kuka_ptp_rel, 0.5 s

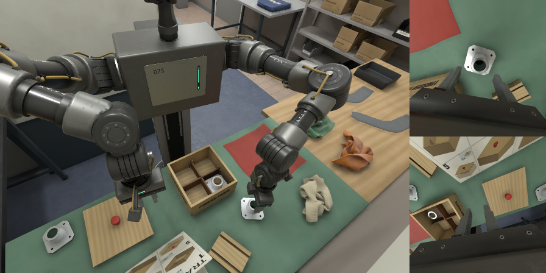R joints 130 24 -126 118 -58 24 -2, 470 -199 1083, 0 0 -100, 0 -100 0, 28. L joints 103 17 -119 97 -64 9 60, 534 154 934, 0 1 -100, 95 -32 0, 72. Torso joints 762. Base. Camera 728 -149 1639, -58 26 -77, 37 93 4

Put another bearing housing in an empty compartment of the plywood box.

R: PTP_REL {A1 -0.04, A2 -0.03, A3 -0.02, A4 -0.10, A5 0.00, A6 0.03, A7 -0.07}
L: PTP_REL {A1 -0.60, A2 0.24, A3 -0.39, A4 -1.44, A5 0.60, A6 0.21, A7 -2.05}
